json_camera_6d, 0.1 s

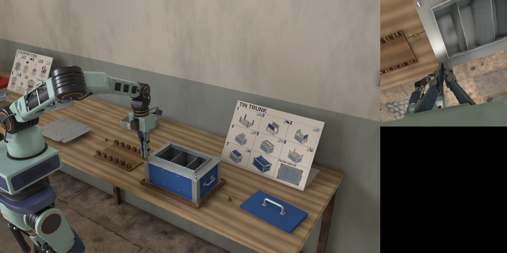R -190 110 1586, 3 89 46, 77 27 -58, 4. Base. Camera 972, -3 -89 -45
{"arm": {"position": [-0.190, 0.110, 1.586], "rotation": [0.643, -0.367, 0.672, 0.765, 0.273, -0.583], "gripper": 0.004}, "base": [0.000, 0.000, 0.000]}

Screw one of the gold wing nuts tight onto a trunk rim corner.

{"arm": {"position": [-0.191, 0.109, 1.586], "rotation": [0.644, -0.367, 0.671, 0.764, 0.274, -0.584], "gripper": 0.000}, "base": [0.000, 0.000, 0.000]}
